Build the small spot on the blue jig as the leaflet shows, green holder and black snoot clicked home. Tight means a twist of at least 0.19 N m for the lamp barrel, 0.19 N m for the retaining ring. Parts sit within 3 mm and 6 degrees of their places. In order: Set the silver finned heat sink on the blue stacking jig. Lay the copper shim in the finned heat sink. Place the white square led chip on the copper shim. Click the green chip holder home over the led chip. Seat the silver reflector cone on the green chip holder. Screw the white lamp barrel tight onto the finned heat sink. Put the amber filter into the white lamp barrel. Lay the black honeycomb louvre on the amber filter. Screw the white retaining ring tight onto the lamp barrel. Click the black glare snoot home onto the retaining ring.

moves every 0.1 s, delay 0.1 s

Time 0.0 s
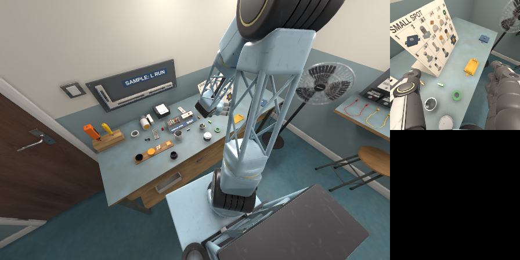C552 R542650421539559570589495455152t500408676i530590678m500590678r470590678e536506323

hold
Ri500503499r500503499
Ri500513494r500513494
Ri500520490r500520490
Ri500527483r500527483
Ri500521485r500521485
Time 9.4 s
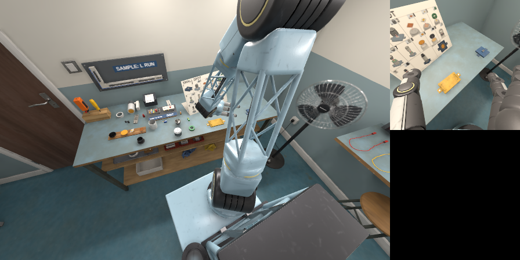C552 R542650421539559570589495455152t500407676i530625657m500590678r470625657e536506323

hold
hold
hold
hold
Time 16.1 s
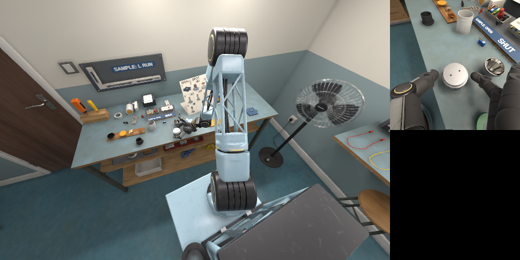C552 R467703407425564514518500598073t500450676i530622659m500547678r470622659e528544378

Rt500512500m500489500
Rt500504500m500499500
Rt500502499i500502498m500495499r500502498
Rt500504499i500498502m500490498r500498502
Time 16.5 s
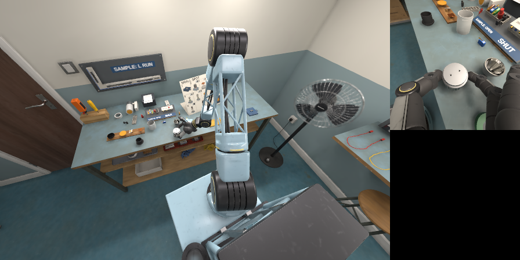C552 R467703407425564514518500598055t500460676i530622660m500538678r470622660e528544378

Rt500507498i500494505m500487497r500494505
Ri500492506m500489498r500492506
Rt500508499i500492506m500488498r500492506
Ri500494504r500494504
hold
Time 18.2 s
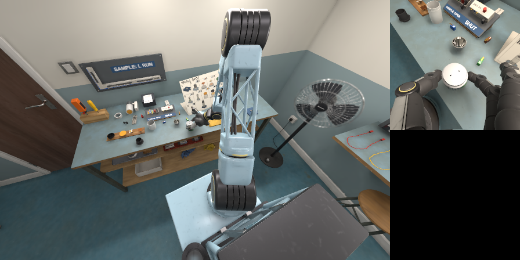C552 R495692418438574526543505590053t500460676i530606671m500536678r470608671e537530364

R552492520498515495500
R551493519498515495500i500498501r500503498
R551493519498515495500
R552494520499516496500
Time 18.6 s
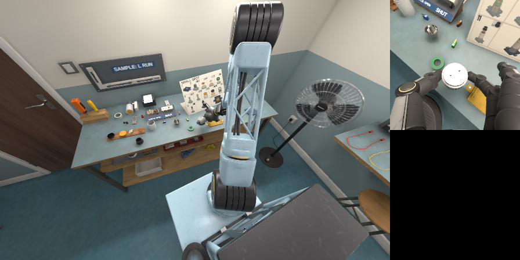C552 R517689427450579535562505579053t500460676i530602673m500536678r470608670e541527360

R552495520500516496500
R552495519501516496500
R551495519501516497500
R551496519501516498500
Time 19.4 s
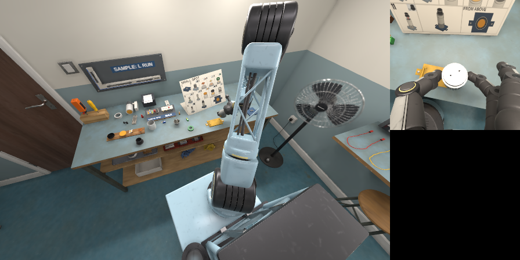C552 R562686444476582553591499542053t500460676i530601674m500536678r470610669e550527360

R552499520504516499500
R552499520505516499500
R552499520506515499500
R551500519506515500500
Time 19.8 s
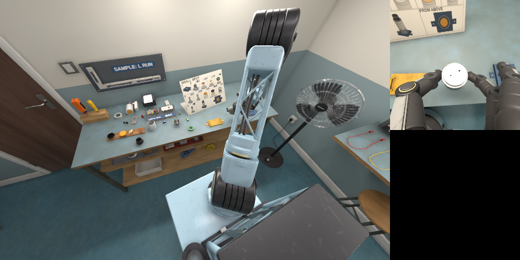C552 R584686453491579561598496520053t500460676i530601674m500536678r470610669e555531363

R552501520507515501500
R552502520508515501500
R551502520508515500500e508520518
R550503520508514501500e507522519
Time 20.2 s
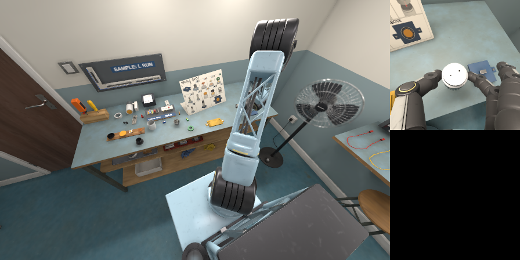C552 R607686461503573568600497499053t500460676i530601674m500536678r470610669e562538368

R548504519508513501500
R539504515507511501500
R526502510505508500500
R511500505
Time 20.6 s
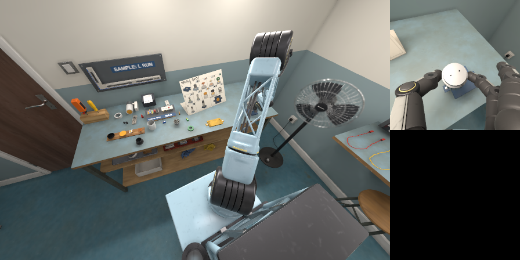C552 R627688469515566573598500480053t500460676i530601674m500536678r470610669e566547374

R502500502
R500499501501500500500
hold
hold
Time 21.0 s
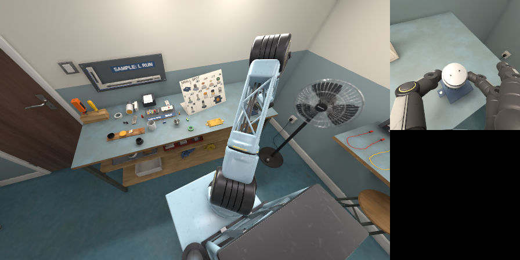C552 R630688471518565574597500477053t500460676i530601674m500536678r470610669e567549376

hold
hold
R501507498t500506499i500498501m500491498
R502514497i500497501r500499501
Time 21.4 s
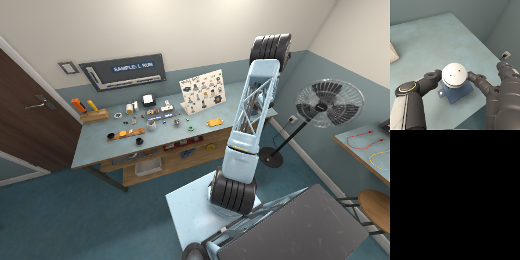C552 R630688471517564574597500477053t500460676i530601674m500536678r470610669e567549376

R503518497i500496501m500490498
R503515498i500496502r500498501
R502511497
R501505499r500498501
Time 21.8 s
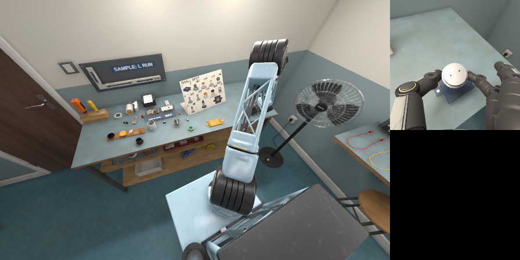C552 R631696470517564574597500477053t500460676i530596675m500536678r470608670e569553379

R500503499r500496502e496504504
R500503500e496504504
R500503500i500499500r500495502e498504503
R500502500r500495502e500503502
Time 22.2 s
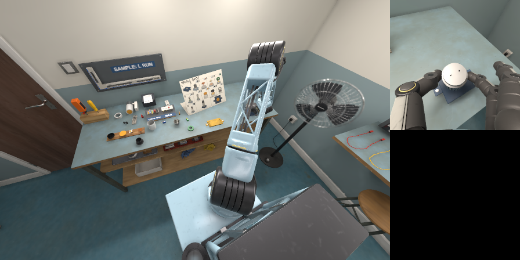C552 R632697469517564574597500477053t500460676i530595676m500536678r470604672e568555380

R500503500r500495503e500503502
R500504500r500494503e500503503
Re500502502
hold
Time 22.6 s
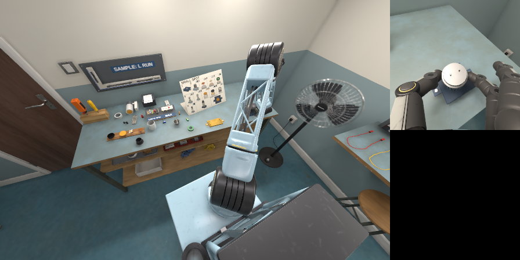C552 R632699469517564574597500477053t500460676i530594676m500536678r470597676e568557381

hold
hold
hold
R499502500t500503500m500495499
R499503500t500499500m500499500
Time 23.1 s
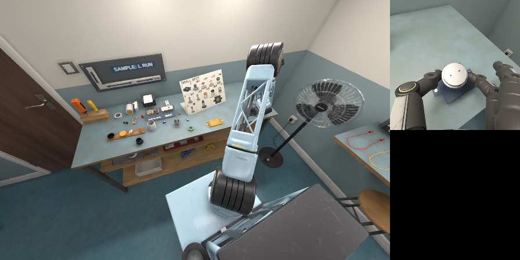C552 R632699470518564574597500477053t500460676i530594676m500536678r470595676e568557382

R499503500m500501500
R500502500
Rt500499500m500501500
Rt500498500
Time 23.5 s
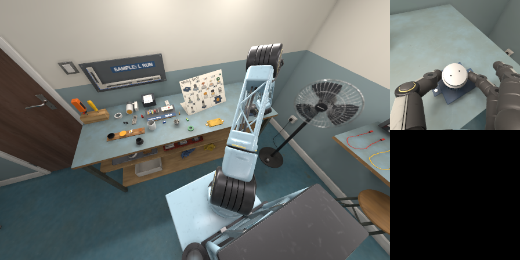C552 R632701470517564575597500477056t500459676i530594676m500538678r470595676e568558382

Rt500495500i500502499m500505500r500502499
Ri500515492m500506500r500515492
Rt500500499i500517491m500501500r500517491
Rt500498500i500516490m500502500r500516490
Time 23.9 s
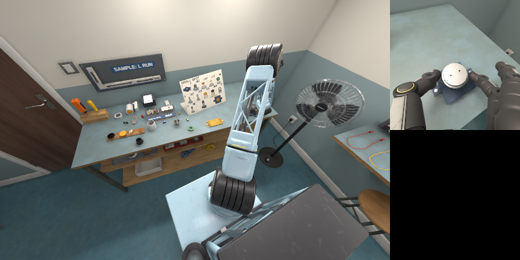C552 R632701470517564574597500477064t500455676i530603672m500543678r470604672e568558382

Rt500498500i500515490m500503500r500513490
Rt500497500i500512491r500511491
Ri500509493r500509492
Rr500506495
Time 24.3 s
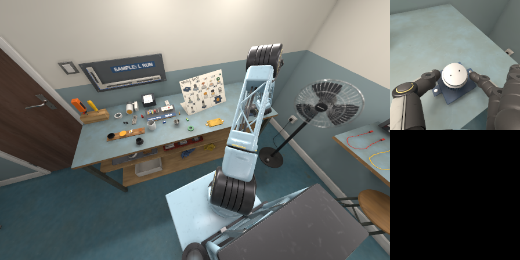C552 R632701470518564574597500477068t500454676i530621660m500545678r470620661e568558382

Ri500504496
Ri500502498
Ri500502498
Ri500504496
Ri500504496
hold
Rt500494502m500506501
Rt500480505m500520503
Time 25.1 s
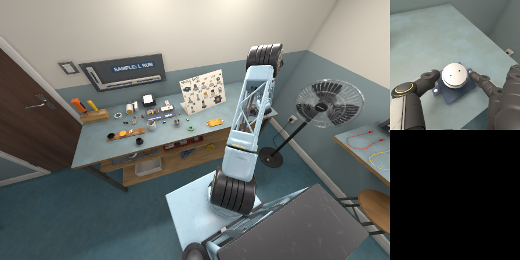C552 R632701470517564574597500477069t500453676i530622659m500545678r470625657e568558382

Rt500467503m500534502
Rt500465499m500536498
Rm500525496
Rt500484496
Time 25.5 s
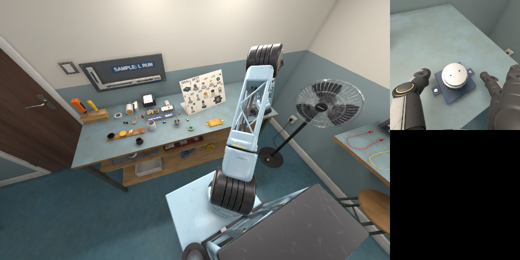C552 R632701470518564574597500477131t500423680i530622659m500578681r470625657e568558382

hold
hold
R499494498
R498487495
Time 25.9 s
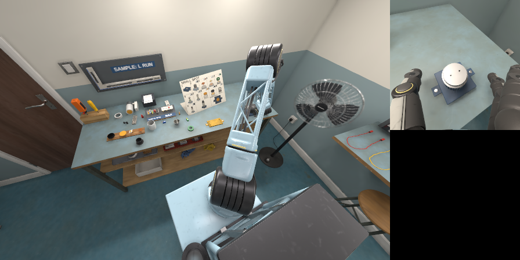C552 R632701470517564574597500477152t500409676i530622659m500590678r470625657e568558382

R493478492499500499500
R486473489498498498500t500502500i500503497m500498500
R470476487496495496500t500506500m500494500
R457481487494493494500t500509500m500491500
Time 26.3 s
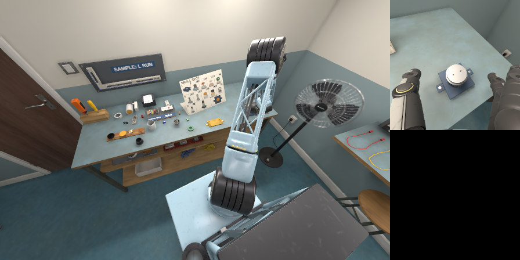C552 R628693467518565574598499478152t500408676i530622660m500589678r470625657e565550378

R447488489493492492500t500510500i500503497m500490500e457477491
R443493489492491492500t500510500m500490500e453481493
R442495489492491493500t500508500m500490500e455483492
R443495489492491493500t500507500m500490500e457484489
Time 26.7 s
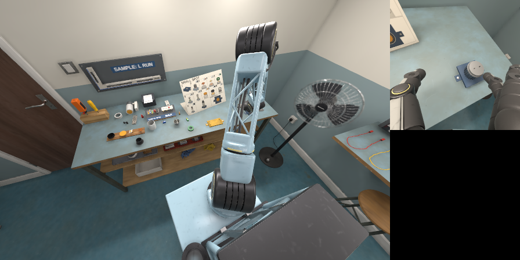C552 R608687461517570570599487490133t500420676i530621660m500577678r470625657e549540373

R443495488491490492500t500506500m500490500e459485487
R442495489491490493500t500507499m500489500e460485485
R443495489492490493500t500507499m500489500
R443496489492490493500t500508500m500489500
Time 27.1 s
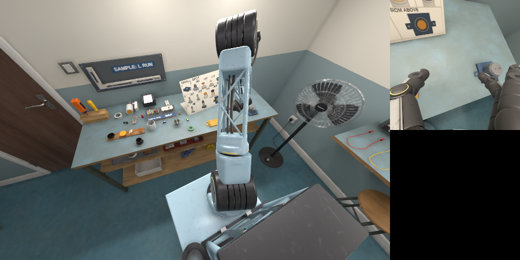C552 R585685456515576563597476506112t500428676i530621661m500564678r470625657e531534368

R443496489492490494500t500508500m500489500
R443495489492489494500t500509500m500489499
R444495489492489494500t500509500m500489494
R443495489492489494500t500509500m500489489
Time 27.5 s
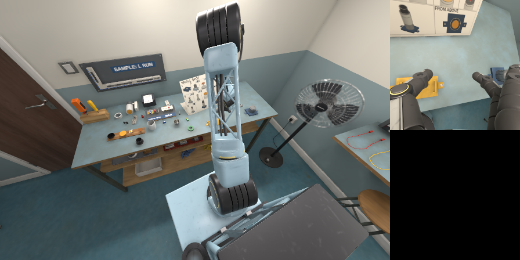C552 R560683451514581557592468523090t500437676i530621661m500550678r470625657e517528360

R443495489492489495500t500509500m500489485
R444495489492489495500t500509500m500490488
R444495489493489495500t500509496m500496493
R443495489493488496500t500510491m500497498
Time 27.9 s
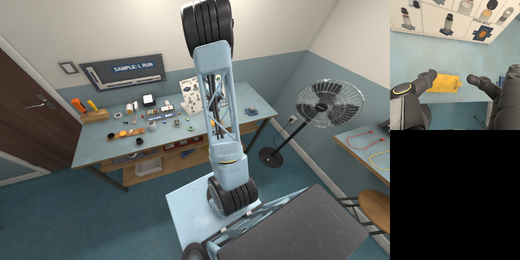C552 R536681446512586550584464541064t500447676i530621661m500534662r470625657e508524352

R443495488492488496500t500511486e505491488
R445495489492488496500t500510485e509493492
R444495489493488496500t500508492m500499499e509495495
R443495489493488497500t500501503i500502498m500496499r500497503e508497498
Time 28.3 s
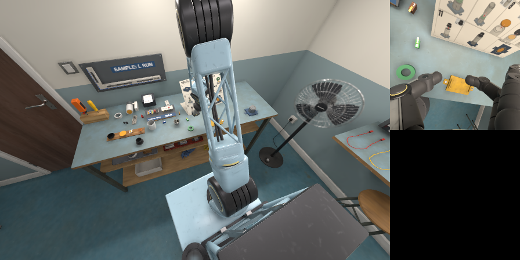C552 R512679441510590542573464559047t500461663i530621661m500532660r470625657e506521346

R444495489493488497500t500496505i500504496m500500499r500500501e506499501
R448496490493489497500t500499498m500501501
R467498493495493499500t500503496m500501501r500501499
R488499497498497500500t500502498i500504497m500498499r500499500
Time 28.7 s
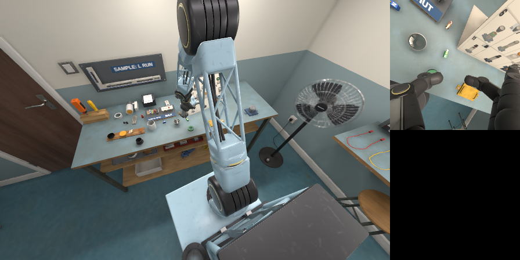C552 R489677436509593535559467573045t500462662i530620661m500531660r470624657e507520346

Rt500500498i500505496m500501500r500501499
Rt500499499m500501500
R496500500499499500500t500501499i500501499m500498500r500502498
R478498496497495499500t500503499i500496504m500494498r500497502
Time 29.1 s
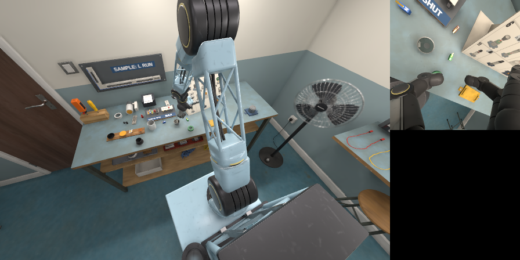C552 R486677435508594534557468576044t500464659i530623658m500531660r470622660e508520346

R456496491495491498500i500492507r500493506
R444496488494488498500i500503497m500503501r500503497
R443496488493487498500r500506495
R445496489493487498500r500507494e494510512
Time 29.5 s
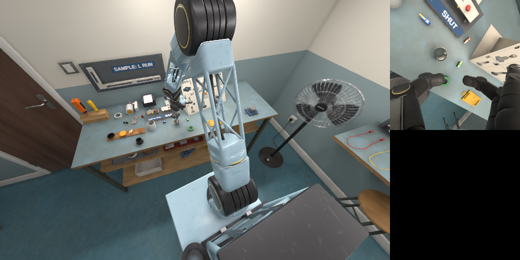C552 R471675432507595529547471583037t500466658i530619662m500527659r470616665e506521347

R444495489493487498500r500505495
R444495489493487499500
R443495489494487499500
R444496489494487500500
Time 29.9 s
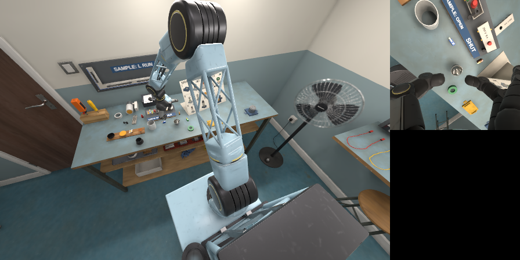C552 R447673427505598520529479593041t500467658i530625657m500531660r470623658e502526352

R443496489494487500500e486517515
R444496489494487500500e485519517
R445495489494487500500
R444495488494487501500
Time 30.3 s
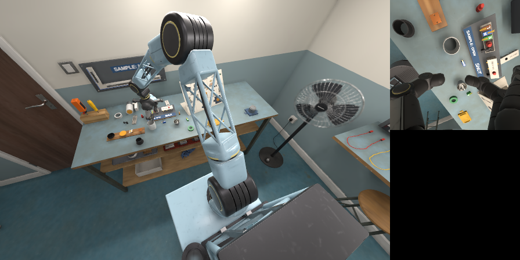C552 R423671422503599512510487599041t500467658i530625657m500531660r470624657e495533358

R444497489494487501500
R446503490494488501500
R451512490495489501500
R465528493496492501500e479532516
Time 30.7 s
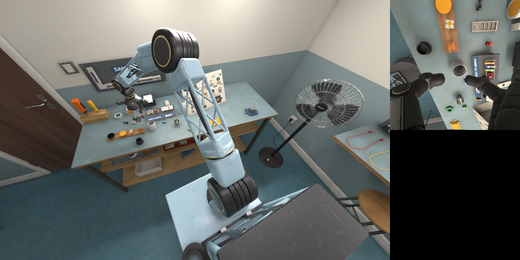C552 R399671417501600504492496600041t500467658i530625657m500531660r470624657e485543363

R479543496498495501500e483532517
R492552500e487529515
R498551500
R501539499
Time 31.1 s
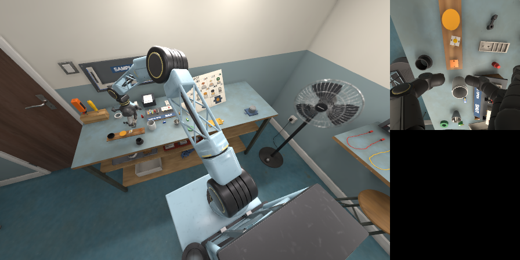C552 R388687415501600500483500599041t500467658i530625657m500531660r470624657e476557370

R501525499
R501512500
hold
hold
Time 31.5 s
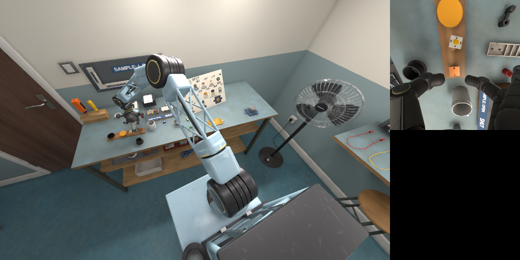C552 R388699415500600500483500599041t500467658i530625657m500531660r470624657e473563372

hold
R501499500
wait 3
R502506500500498500500
R503513501500497500500
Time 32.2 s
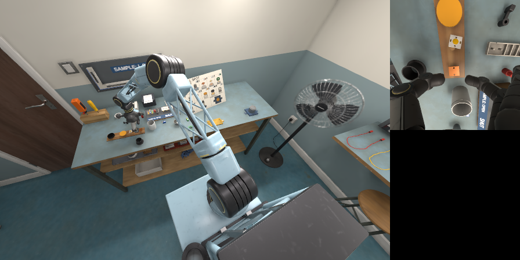C552 R389699415500600500484500599041t500467658i530625657m500531660r470624657e473563372

R503520501
R502522500500498500500
R501517499
R501509500
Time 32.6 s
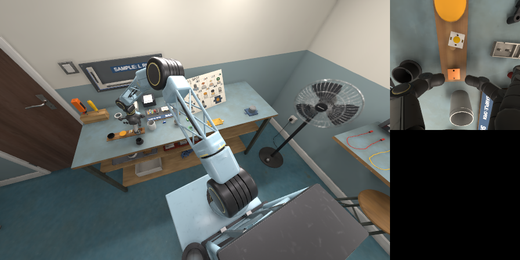C552 R390706415500600500480500598041t500467658i530625657m500531660r470624657e472566374

hold
R500501500
Rt500503500m500498500
Rt500506500m500495500
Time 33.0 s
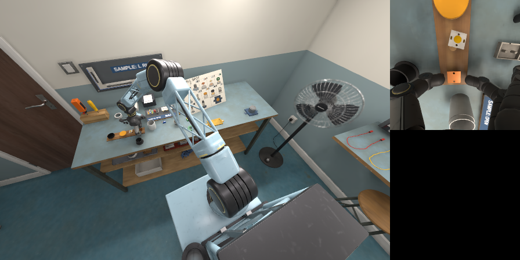C552 R390709415500600500480500598041t500467658i530625657m500531660r470624657e471568374

Rt500509500m500491500
Rt500511500m500489500
Rt500509500m500493500
Rt500506500m500495500
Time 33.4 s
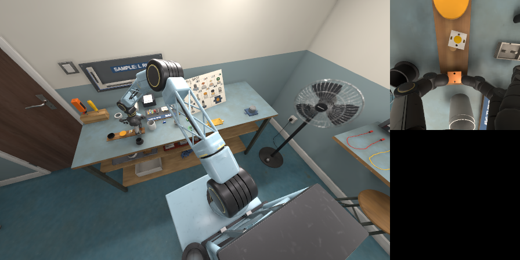C552 R390709415500600500480500598022t500476658i530625657m500522660r470624657e471568374

Rt500496499i500499501m500497498r500499501
Rt500496498i500493506m500495497r500497503
Rt500497498r500494505
Rt500502499i500492506m500495499r500492506
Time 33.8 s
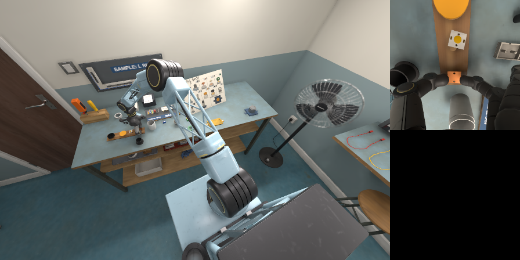C552 R390709415500600500480500598021t500475657i530621660m500519659r470623658e471568374

Ri500492506m500497500r500492506
Ri500492506m500497500r500492506
Ri500492505m500496499r500493505
Rt500503499i500492505r500492505
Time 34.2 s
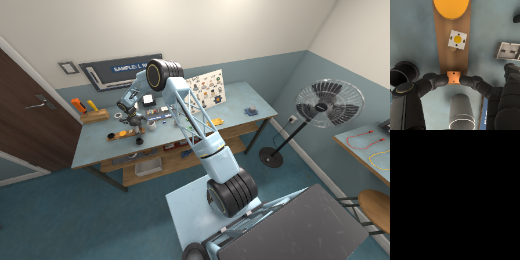C552 R390709415500600500480500598020t500475657i530612667m500519660r470613666e471568374

R500499500i500492505r500492505
R500496500i500492504r500493504
R500492500r500494504
R501488500
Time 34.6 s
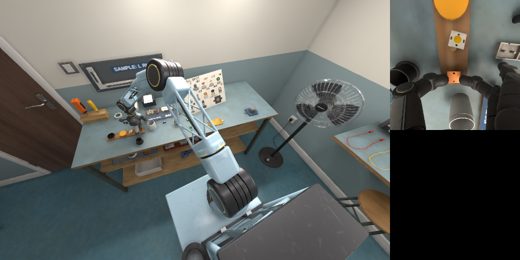C552 R390708415500600500480500598020t500475657i530601673m500519660r470604671e472567374

R501480500
R500470500e510485496
R500457500
R501449500
